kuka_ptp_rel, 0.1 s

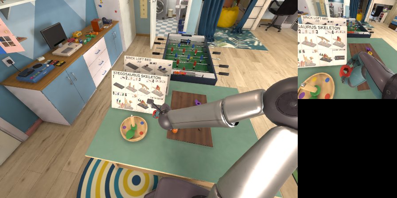R joints 5 32 54 126 66 -39 -19, 433 286 211, 13 49 -86, 97 -26 0, 23, tips 14 20 124, 16 71 125, 6 45 62, -10 43 56, -22 42 51. Torso joints 683. Base. Camera 4 171 811, 63 24 -73, 36 -93 0

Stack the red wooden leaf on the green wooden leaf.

PTP_REL {A1 -5.77, A2 2.22, A3 -0.03, A4 -2.77, A5 3.57, A6 -6.27, A7 2.10}
GRIP(7.5)
